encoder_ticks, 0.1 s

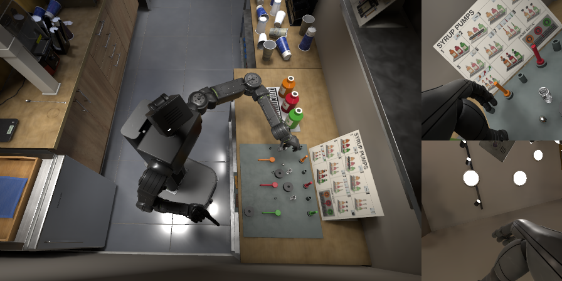R joints -20 14 -2 138 28 50 -29, 353 -245 372, 80 -18 57, -57 3 82, 81, tips 13 -10 103, 18 89 104, 3 90 105, -11 90 102, -24 88 86. L joints 80 57 -88 102 48 -71 74, 581 291 140, 0 -1 -100, -93 -36 0, 39, tips 13 -14 104, 20 -65 105, 5 -65 105, -8 -33 56, -18 -33 50. Torso joints 771. Base. Camera 396 -308 1275, -19 37 -91, 91 42 -1
1817,2205,2025,3615,2368,2613,1713,81,13,-10,103,18,89,104,3,90,105,-11,90,102,-24,88,86,2956,2699,1047,3205,2595,1240,2885,39,13,-14,104,20,-65,105,5,-65,105,-8,-33,56,-18,-33,50,771,0,0,2048

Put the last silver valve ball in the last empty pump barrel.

1818,2205,2026,3618,2369,2610,1713,81,13,-10,103,18,89,104,3,90,105,-11,90,102,-24,88,86,2922,2621,1000,3163,2538,1275,2950,39,13,-14,104,20,-65,105,5,-65,105,-8,-34,55,-17,-33,50,770,0,0,2048
